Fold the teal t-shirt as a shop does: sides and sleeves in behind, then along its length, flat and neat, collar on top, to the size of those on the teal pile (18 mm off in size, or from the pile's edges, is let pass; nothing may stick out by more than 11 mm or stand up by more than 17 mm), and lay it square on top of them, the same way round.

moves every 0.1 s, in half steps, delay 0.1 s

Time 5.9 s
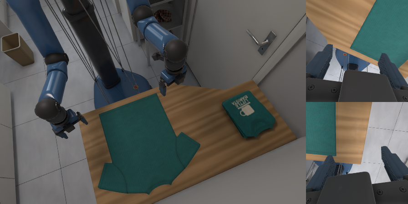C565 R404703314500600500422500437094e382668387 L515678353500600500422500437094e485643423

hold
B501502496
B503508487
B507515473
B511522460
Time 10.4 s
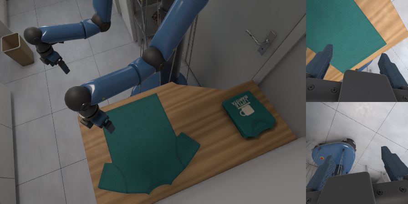C565 R366703401500600500414500551094e428668447 L442678311500600500414500551094e497643364

hold
R502502499 L502502499
R500514500e500514500 L500514500e500514500
R499530503e500532500 L499528503e500532500
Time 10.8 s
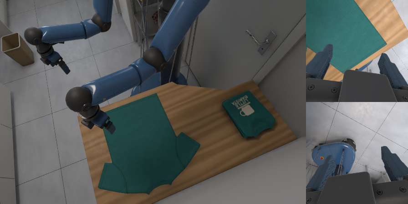C565 R367703401500600500414500551094e428668447 L443678310500600500414500550094e497643364

R498542501e500542500 L499542503e500542500
R500550500e503542501 L500550500e501544502
R502548499e503542501 L499550498e501542502
R502544499e500542500 L502544499e500542500
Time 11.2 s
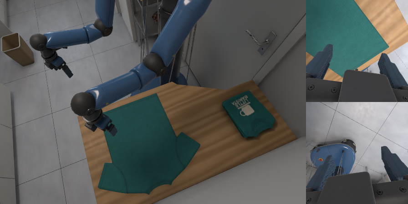C565 R367715401500600500414500551094e428678447 L443690311500600500414500550094e497654364

R500538500e500540500 L501538502e500542500
R500538500e500540500 L501538502e500540500
R498538501e500540500 L500538500e500540500
R500540500e500540500 L500540500e500540500
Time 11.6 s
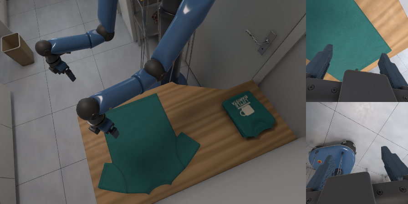C565 R367724401500600500414500551094e428687447 L443699311500600500414500550094e497663364

R500536500e500540500 L500538500e500540500
R501528502e497540499 L500530500e497538499
R501514502e497526499 L500514500e497524497
hold
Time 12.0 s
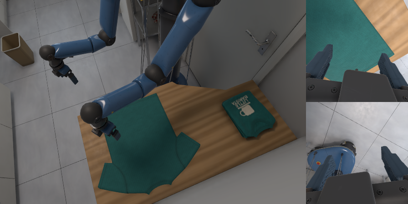C565 R367730401500600500414500551094e428694447 L443705311500600500414500550094e497670364

hold
hold
hold
R514500493501498502500 L514504497499496503500
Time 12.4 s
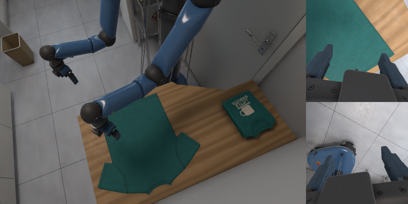C565 R367730401500600500414500551094e428695447 L443705311500600500414500550094e497670364

R528500488499494504495 L526510495497492503495
R537500485500492506500 L533514493498490505500
R543500483500490506492 L537512491498490505492
R548502479500488506500 L544516491498490505500
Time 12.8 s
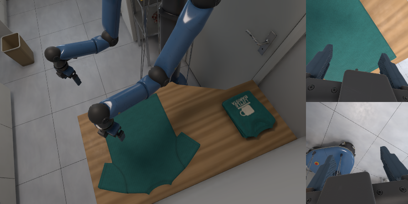C565 R374730398496600500411496546086e433697448 L449707309497600498410498544094e503675365

R552504478501488508496 L547518490496488506500
R557502476501488508500 L552520490496484508496
R563502474499486509495 L555520489496484508491
R567502472499486509500 L561522487496484508500
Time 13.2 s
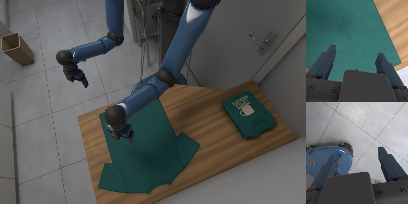C565 R387731392489599500407490537077e441699451 L461712307492599494406494535077e512682368

R571504473501484508496 L564524488496482508496
R575504473500484506500 L568526489496480506500
R580504474500482506495 L570526488496480506495
R584506475500482506500 L573526489496482506500
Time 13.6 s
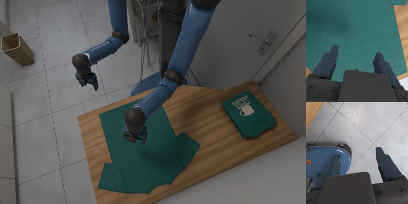C565 R401731387484599499405485526068e446699454 L474717304488599491403490523068e519687372

R587506476499482504495 L575526491498482505495
R590508479501480502500 L578526492499480504500
R593508480503480501495 L578528492501480502495
R596510483502480499500 L579528496502480499500
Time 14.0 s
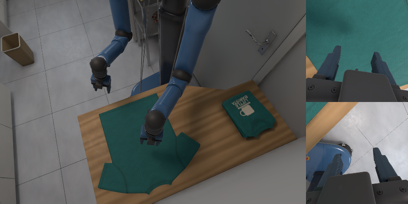C565 R424733381480598497402481510058e451700457 L493723302486598487401486506058e531693378

R597510487501480497496 L580528497502480499496
R598510489502480495500 L580526499504482499500
R597510491504482492495 L580526499505482496495
R595512494504482492500 L577526501505482496500
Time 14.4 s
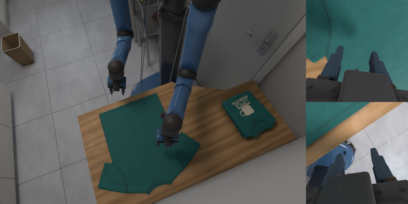C565 R445735379483598496402483495049e453700458 L510729302488599488401487492049e537695382

R594512497504482492497 L575524503507482495497
R592510497503482490500 L573524504506484494500
R589512499505482490496 L569522503506486494496
R583512501505484490500 L565520505507486495500
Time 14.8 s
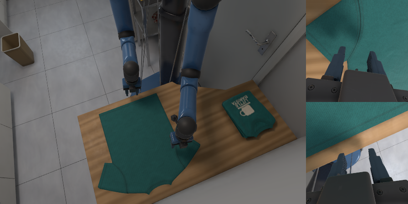C565 R465738378489599497403489481042e455700455 L527735302493599492403492479042e542696384

R579510502503484490500 L561518504507486495500
R573508502503486490500 L557518505506488494500
R568508501504488492495 L553516505506488494495
R562508502504488492500 L546514505505490496500
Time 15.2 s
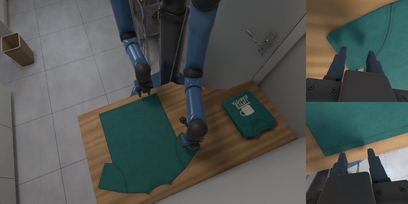C565 R482740378495600499405495470037e458699452 L540739303497600497405496469037e544696384

R554506502502488493500 L541512502505492496500
R545506501502490493500 L537512502505492496500
R539504501502494495500 L530508502503492497500
R522502501501496497500 L518504502
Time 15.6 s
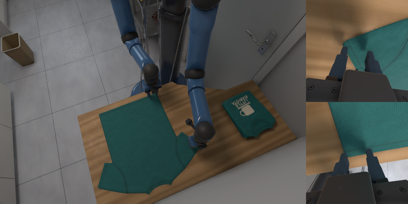C565 R492742379499600500407499464037e459699450 L547741304500600500407499464037e546696383

hold
hold
hold
hold
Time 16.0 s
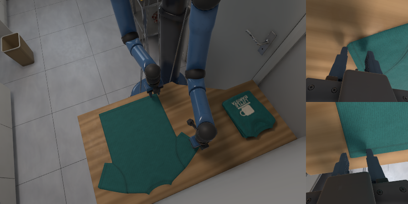C565 R493742379500600500407500462037e460699450 L548742304500600500407500463037e546696383

hold
hold
L498500501
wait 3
R497508499 L497508499
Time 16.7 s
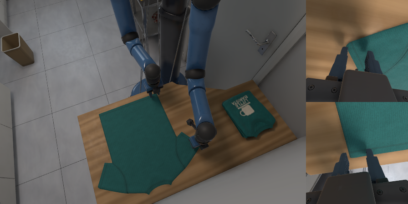C565 R493742379500600500407500462037e460699450 L548742304500600500407500463037e546696383

R495516498 L497516497
R493520498 L495518498
R496518499 L495516498
R497510499 L496510501
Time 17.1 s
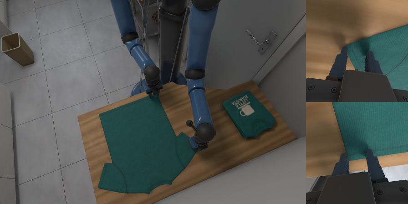C565 R492745378500600500407500463037e460699450 L547745303500600500407500463037e546696383

L498504501
R500500500 L500500500
hold
hold
R500502500 L500502500
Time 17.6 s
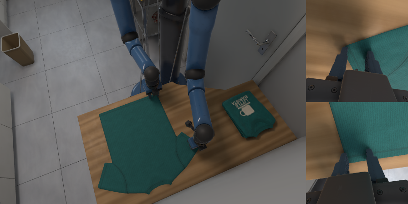C565 R492746378500600500407500462037e459699450 L547746303500600500407500463037e546696383

hold
R500502500 L500502500
R500502500500500500497 L500502500
R500502500 L500502500
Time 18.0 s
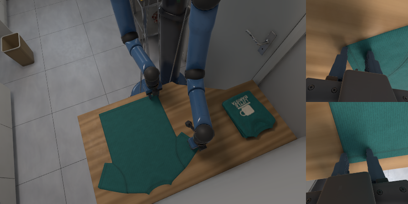C565 R492747378500600500407500462037e459699450 L547747303500600500407500463037e546696383

R500502500 L500502500
R500502500500500500496
R500502500 L500502500500500500497
R500502500500500500503 L500500500500500500496
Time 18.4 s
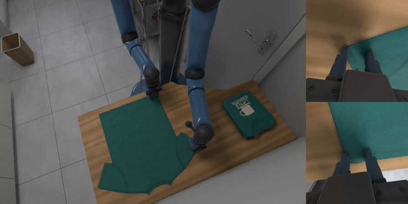C565 R492747378500600500407500462033e459699450 L547747303500600500407500463037e546696383

L501500502500500500509
hold
L500500500
hold
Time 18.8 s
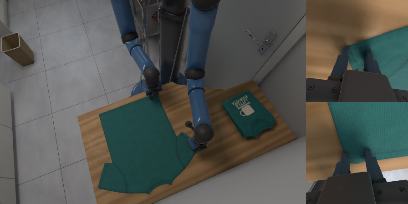C565 R492747378500600500407500462036e459699450 L547747304500600500407500463036e546696383

hold
hold
hold
R500502500 L500502500
hold
R500504500 L500502500
L500504500
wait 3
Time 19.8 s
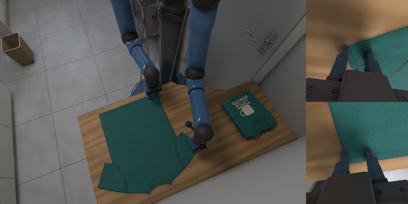C565 R492748378500600500407500463036e460699450 L547748303500600500407500463036e546696383

R498504501499500498494 L498504501502500499494
R496504499 L497504499
R496504499500500500490 L495504498500500500490
R495504498 L495504498
R493504498500500500490 L493504498501500502490
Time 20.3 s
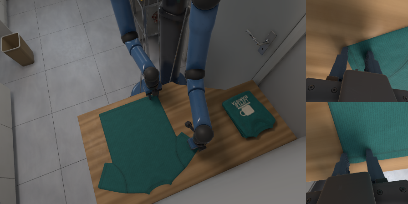C565 R492748378500600500407500462033e459699450 L547748303500600500407500462030e546696383

R495504498502500499493 L495504498501500502493
R495504498502500499490 L495504498500500500490
R495504498 L495504498
R495506498500500500494 L493504498500500500490
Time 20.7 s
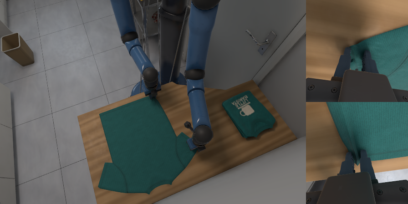C565 R490748378500600500407500462016e459699450 L545748303500600500407500462026e545696382

R495506498
R493504498500500500497 L495504498
R493506498 L495504498500500500490
R493506498 L493504498500500500492
